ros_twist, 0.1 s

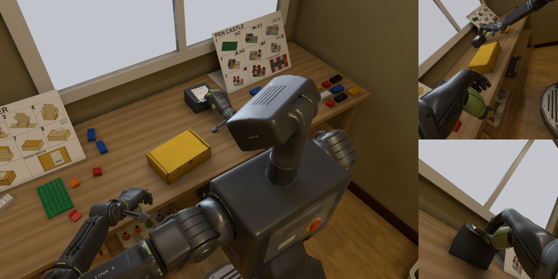R 720 -255 86, 86 -1 -50, 50 -1 86, 0, tips 16 44 123, 21 54 125, 5 53 125, -12 52 121, -27 52 109. L 339 236 105, -1 -20 -98, -69 71 -14, 46, tips 15 -16 124, 21 -77 125, 4 -77 125, -13 -78 122, -28 -80 109. Base. Camera -266 377 1082, 57 -37 -73, -55 -84 0

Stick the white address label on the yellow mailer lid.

right_twist: {linear: {x: -0.030, y: 0.006, z: 0.136}, angular: {x: 0.00, y: 0.00, z: 0.00}}
right_gripper: {position: 0.000}
right_thumb: {thumb_x: 0.000, thumb_y: 0.000, thumb_z: 0.000}
right_index: {index_x: 0.000, index_y: 0.000, index_z: 0.000}
right_middle: {middle_x: 0.000, middle_y: 0.000, middle_z: 0.000}
right_ring: {ring_x: 0.000, ring_y: 0.000, ring_z: 0.000}
right_little: {little_x: 0.000, little_y: 0.000, little_z: 0.000}
left_twist: {linear: {x: -0.003, y: -0.001, z: 0.002}, angular: {x: 0.00, y: 0.00, z: 0.00}}
left_gripper: {position: 0.046}
left_thumb: {thumb_x: 0.000, thumb_y: 0.000, thumb_z: 0.000}
left_index: {index_x: 0.000, index_y: 0.000, index_z: 0.000}
left_middle: {middle_x: 0.000, middle_y: 0.000, middle_z: 0.000}
left_ring: {ring_x: 0.000, ring_y: 0.000, ring_z: 0.000}
left_little: {little_x: 0.000, little_y: 0.000, little_z: 0.000}
cmd_vel: {linear: {x: 0.000, y: 0.000}, angular: {z: 0.00}}
